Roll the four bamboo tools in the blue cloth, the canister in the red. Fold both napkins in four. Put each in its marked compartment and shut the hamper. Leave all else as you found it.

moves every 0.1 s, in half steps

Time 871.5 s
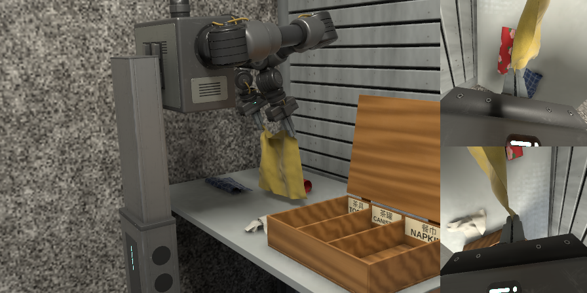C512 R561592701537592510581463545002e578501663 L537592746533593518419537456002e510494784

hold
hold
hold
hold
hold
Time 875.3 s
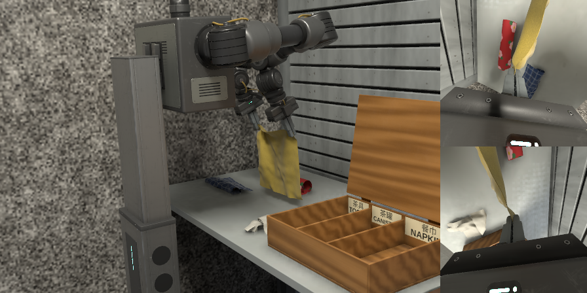C512 R561592701537592510581463544002e578501663 L533592752533593518419537456002e503495790

L496500506
L496500506
L496500506
L498500505
L499500503
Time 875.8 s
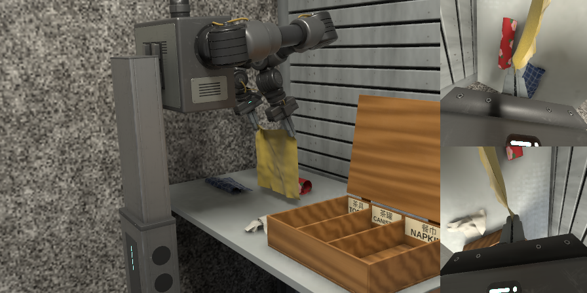C512 R561592701537592510581463544002e578501663 L533592754533593518419537456002e501495792

hold
hold
hold
hold
R508502503e503496497 L506502504
R517504508503500501500e502486495 L515504509
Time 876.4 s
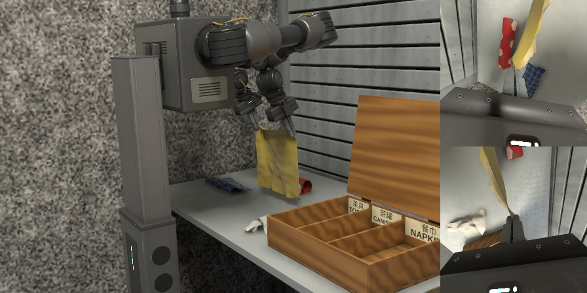C512 R561592701537592510581463545002e578501663 L533592754533593518419537456002e501495792

R526506515e505480491 L525506513
R531506517505498502500e506480489 L533506514
R534512518e506480489 L535510515
R531516517e507494490 L533518514
R525524513e505510496 L527524512
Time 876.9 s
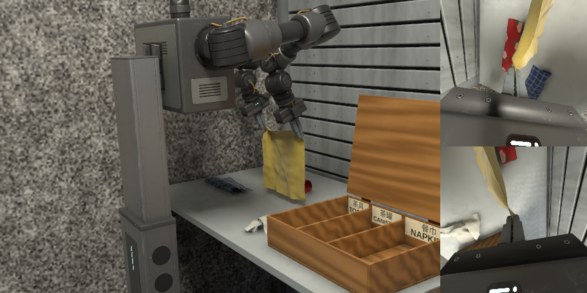C512 R569595706535593513582463544002e579497661 L541595758533593518419537456002e499498794

R517530510 L520530511
R506534504501500502500 L506534504
R493534499 L493536499498500501500
R485534491499500503500 L483534492499500503500
R479532487 L479532487499500503500
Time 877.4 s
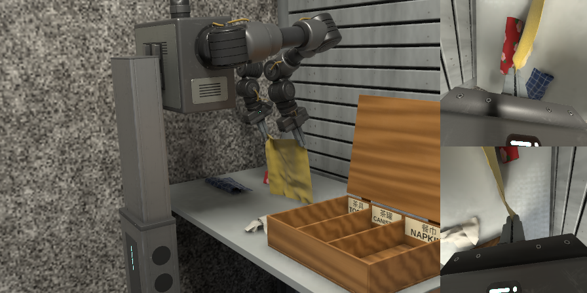C512 R570603706534593513582464544002e579503661 L542604758532593517418536455002e500506794

R474530485499500503500 L476528485499500503500e508518494
R472528486499500503500 L474528485497500503500
R472526486497498503500 L472526486
R474526485497500503500 L471526484497502503500
R473526484497500503500 L471526484498502505500
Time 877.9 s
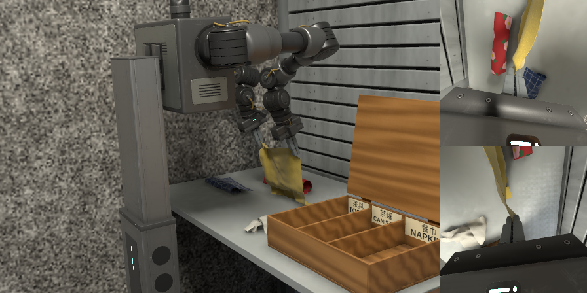C512 R563611703531594511583467545002e578510663 L535611755529594516417533455002e500511794

R471526484497500503500 L471526484
R471526484498500505500 L471526484500500504500
R471526484 L473526484498500505500
R473526484498500505500 L471526484
R471526484 L471524484497500503500
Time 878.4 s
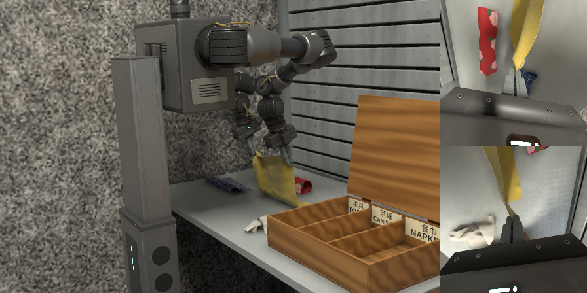C512 R557617699528595510584470545002e577516664 L529617751526596514416529455002e501518792

R471526484497500503500 L471524484497500503500
R471524484497500503500 L471526484498500505500
R471524484498500505500 L471526484498500505500
R471524484498500505500 L471526484496500506500e486538502
R470526483496498506500 L470524483496500506500e484540503
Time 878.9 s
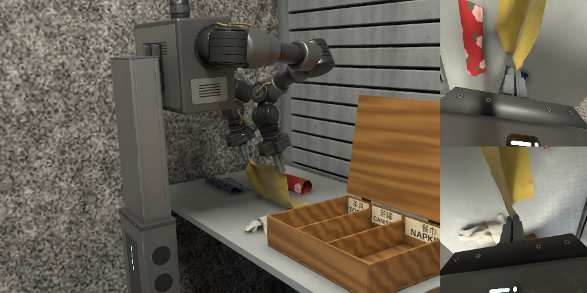C512 R548624695524597508585475546002e575523665 L520624747521597512415525454002e500525792

R469524483496498506500 L469524485498500505500e490534498
R467524484496500506500 L469524485497500503500e497524493
R471524484498500505500 L470524483498500505500e499526494
R473522484498500505500 L473520484496500506500e496522495
R476518486498500505500 L476518486
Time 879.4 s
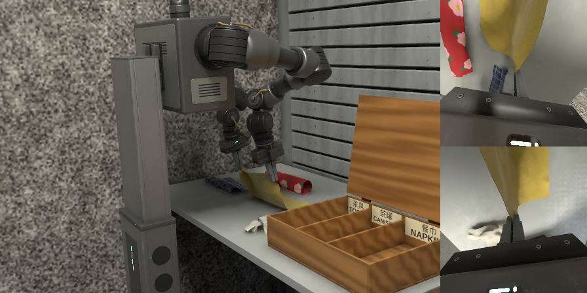C512 R541630690519598505586480547002e573529665 L513630742517598510414520453002e499532791

R483514490 L483514490497500503500
R486510493499500503500 L486510493
hold
hold
hold
L500500500
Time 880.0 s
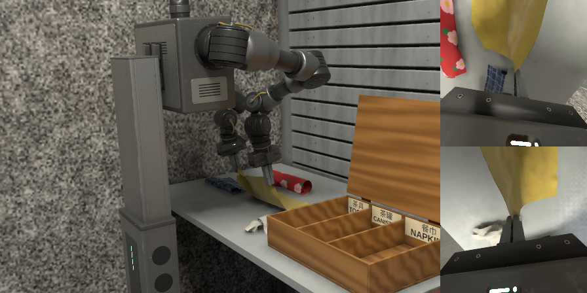C512 R538633689517598504586483547002e572531665 L510633741515598508414518453002e498535791

hold
R505496502 L503496503
R514490507501500497500 L511488506502500499500
R523480512 L525480511503500497500
R531474517502500495500 L533474516503500497500
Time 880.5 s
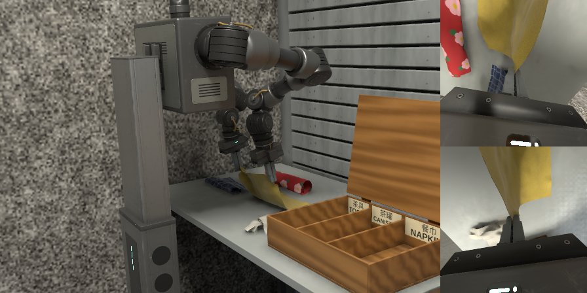C512 R541630691519598505586481547002e573529665 L513630743517598510414520453002e499533791

R539470518502500495500 L538470520502500495500
R540468521504500494500 L538468522504500494500
R538468522504500494500 L538468520504500494500
R538468520504500494500 L539468520504500494500
R539468520502500495500 L539468520502500495500
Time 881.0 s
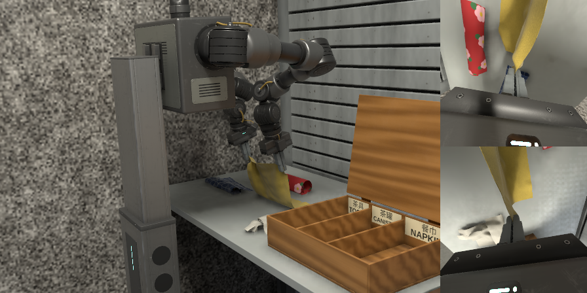C512 R550622696524597508585476546002e576522663 L522622748522597512415525454002e499525793

R539468520502500495500 L539468520502500495500e502462505
R538468522502500495500 L540468521504500494500e504464505
R540468521504500494500 L538468522504500494500
R539468520504500494500 L538468520502500495500
R538468520504500494500 L539468520502500495500
